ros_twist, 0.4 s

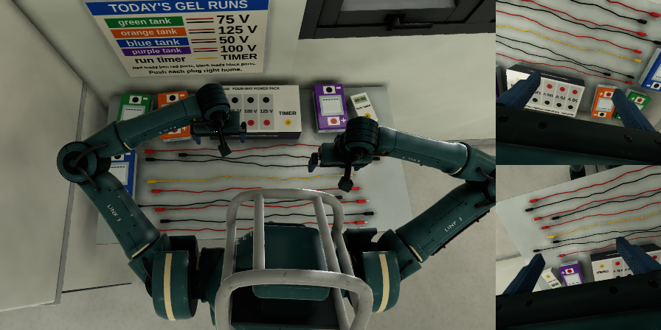R 304 -178 389, 0 0 -100, 0 100 0, 110. L 400 119 372, 0 0 -100, 0 100 0, 110. Base. Camera 61 59 1193, 30 -1 -95, -4 -100 0

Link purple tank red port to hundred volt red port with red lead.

right_twist: {linear: {x: 0.021, y: -0.013, z: -0.002}, angular: {x: -0.02, y: -0.02, z: -0.02}}
right_gripper: {position: 0.070}
left_twist: {linear: {x: 0.010, y: 0.027, z: -0.002}, angular: {x: 0.00, y: 0.00, z: 0.04}}
left_gripper: {position: 0.070}
cmd_vel: {linear: {x: 0.001, y: 0.001}, angular: {z: 0.000}}
